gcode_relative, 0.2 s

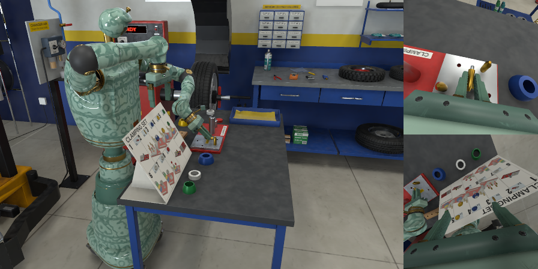R 380 -220 339, 0 0 -100, -26 -97 0, 95. L 519 80 56, 71 1 -71, 2 -100 0, 15. Base. Camera 817 -1325 723, -21 88 -41, 97 23 -1

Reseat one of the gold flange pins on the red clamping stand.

T2 G91 G1 X-0.3 Y-0.4 Z26.1 A0.3 B-0.1 C-0.3 S0.0
